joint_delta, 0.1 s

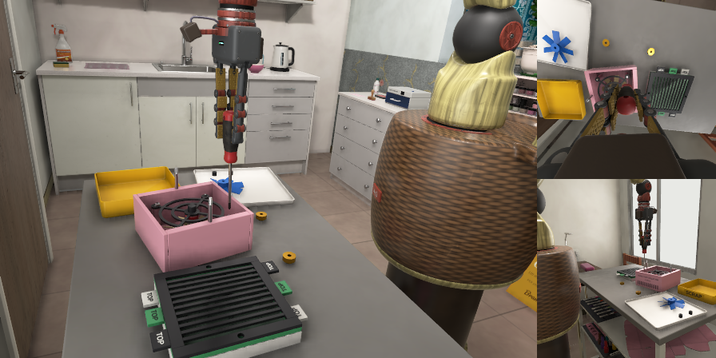R joints -17 16 22 100 0 41 166, 551 161 251, 0 0 -100, -51 86 0, 29. Torso joints 368. Camera 510 848 434, -4 -93 -37, -100 2 7

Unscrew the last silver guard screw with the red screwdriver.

R500506506500500487510491
